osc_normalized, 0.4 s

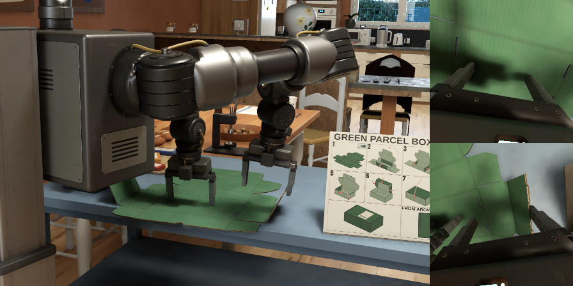R 583 -178 876, 13 15 -98, 30 -95 -11, 110. L 521 23 816, 17 5 -98, 30 -95 0, 110. Base. Camera -697 -875 1314, 81 55 -22, 56 -83 2

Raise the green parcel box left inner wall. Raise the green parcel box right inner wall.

[-0.093, 0.293, -0.056, -0.050, -0.019, -0.006, -1.00, 0.000, 0.000, 0.000, 0.000, 0.000, 0.000, -1.00, 0.000, 0.000, 0.000]
